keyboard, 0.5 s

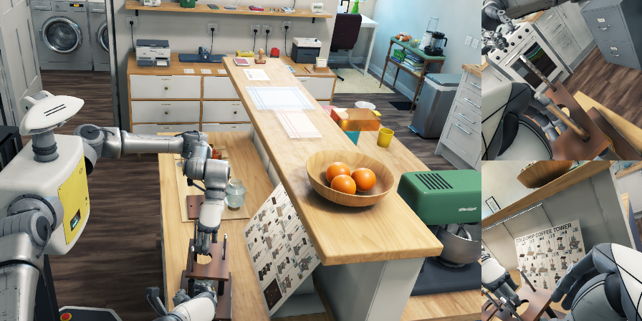R -57 798 720, -27 50 82, 95 0 31, 19, tips 16 33 134, 25 69 135, 6 68 135, -11 69 131. L -38 909 1015, 2 100 -1, 9 1 100, 44, tips 14 -20 134, 26 -80 135, 7 -79 135, -11 -47 60. Base. Camera 1888, 4 50 86, 100 -8 0

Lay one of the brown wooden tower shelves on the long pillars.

L> f23 s1 x15 middle 0 -1 1
